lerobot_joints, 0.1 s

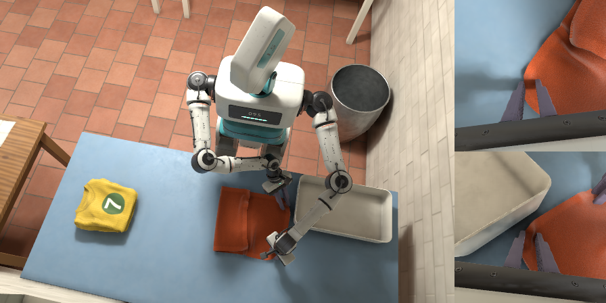R joints 79 -12 -116 96 36 -60 88, 358 208 20, 42 42 -80, 70 -72 0, 23. L joints 75 25 -89 61 -99 75 -9, 585 188 16, 4 -4 -100, -71 -70 0, 23. Torso joints 386. Base. Camera 806 9 1536, -40 -7 -91, -19 98 1
{"right_j1.pos": 78.9, "right_j2.pos": -11.9, "right_j3.pos": -116.3, "right_j4.pos": 96.4, "right_j5.pos": 35.8, "right_j6.pos": -60.2, "right_j7.pos": 87.7, "right_grip.pos": 18, "left_j1.pos": 75.1, "left_j2.pos": 25.3, "left_j3.pos": -89.4, "left_j4.pos": 61.0, "left_j5.pos": -98.8, "left_j6.pos": 75.5, "left_j7.pos": -8.8, "left_grip.pos": 18, "t1.pos": 386.4, "forward.pos": 0.0, "left.pos": 0.0, "turn_left.pos": 0.0}

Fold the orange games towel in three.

{"right_j1.pos": 78.9, "right_j2.pos": -11.8, "right_j3.pos": -116.5, "right_j4.pos": 95.8, "right_j5.pos": 36.5, "right_j6.pos": -60.2, "right_j7.pos": 87.2, "right_grip.pos": 14, "left_j1.pos": 74.6, "left_j2.pos": 25.2, "left_j3.pos": -89.5, "left_j4.pos": 61.2, "left_j5.pos": -98.6, "left_j6.pos": 75.3, "left_j7.pos": -8.5, "left_grip.pos": 14, "t1.pos": 385.8, "forward.pos": -0.1, "left.pos": 0.0, "turn_left.pos": 0.0}
